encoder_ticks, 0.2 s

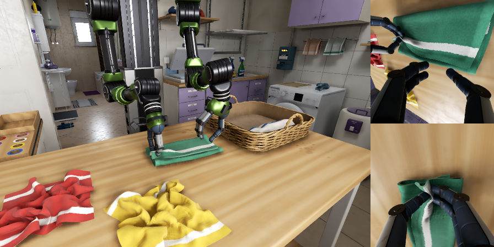R joints -8 -1 109 -8 -69 -168, 515 -171 909, -2 0 -100, -100 5 2, 0, tips 0 -12 145, 12 5 147, -12 5 147. L joints -20 28 80 -12 -109 -82, 592 -9 966, -6 -47 -88, 13 87 -48, 34, tips 0 37 146, 12 -15 147, -12 -14 147. Torso joints 698. Base. Camera 1112 -398 1263, -80 47 -36, 51 86 0
1954,2039,3285,1962,1257,132,0,0,-12,145,12,5,147,-12,5,147,1822,2368,2955,1910,803,1113,34,0,37,146,12,-15,147,-12,-14,147,698,0,0,2048

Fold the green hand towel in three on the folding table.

1955,2039,3277,1968,1263,124,0,0,18,127,12,-18,133,-12,-21,133,1822,2369,2953,1910,803,1113,35,0,37,145,12,-15,147,-12,-15,147,698,0,0,2048
